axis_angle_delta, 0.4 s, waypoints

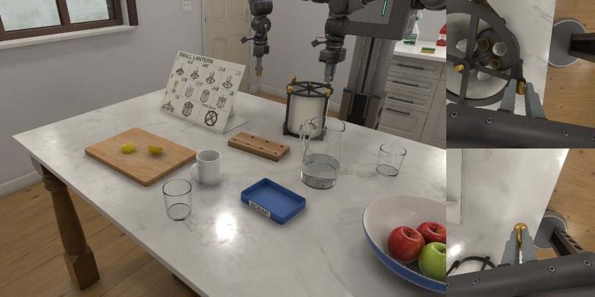R 440 -361 180, -1 0 -100, -89 -46 0, 7. L 473 14 214, 0 0 -100, -97 25 0, 16. Base. Camera 1782 543 622, -67 -57 -48, -65 76 0

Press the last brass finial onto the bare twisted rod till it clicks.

right position: 0.0 0.0 0.0; gripper: 0.0
left position: -0.1 0.0 -1.0; gripper: 0.0
base: 0.0 0.0 0.0
